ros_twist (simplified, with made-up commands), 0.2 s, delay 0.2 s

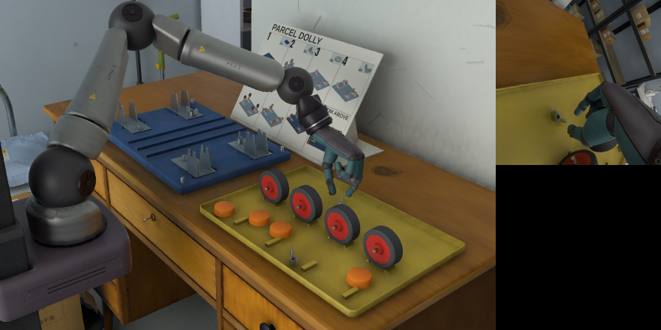R 566 -211 57, -21 -15 -97, 61 -79 0, 8, tips 15 30 125, 16 63 125, 6 44 74, -10 40 66, -21 39 59. Base. Camera -258 -977 661, 54 71 -44, 80 -60 0

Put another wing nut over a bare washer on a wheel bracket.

twist: {linear: {x: -0.001, y: -0.005, z: -0.003}, angular: {x: 0.00, y: 0.00, z: 0.00}}
gripper: {position: 0.008}
thumb: {thumb_x: 0.000, thumb_y: 0.000, thumb_z: 0.000}
index: {index_x: 0.000, index_y: 0.000, index_z: 0.000}
middle: {middle_x: 0.000, middle_y: 0.000, middle_z: 0.000}
ring: {ring_x: 0.000, ring_y: 0.000, ring_z: 0.000}
little: {little_x: 0.000, little_y: 0.000, little_z: 0.000}
cmd_vel: {linear: {x: 0.000, y: 0.000}, angular: {z: 0.00}}
